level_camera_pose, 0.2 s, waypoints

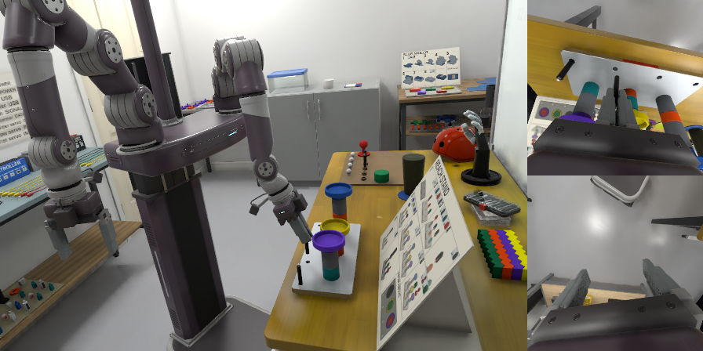R -429 383 659, 0 100 -1, 100 0 1, 94. L 45 527 843, 37 92 -11, 30 0 95, 9. Base. Camera 1364, -5 37 93, 99 13 0
R393596415500600499600500501094 L511632461537592489530500595009 B500500500

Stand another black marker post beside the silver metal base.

L511634459538592488530500595000 B499499500
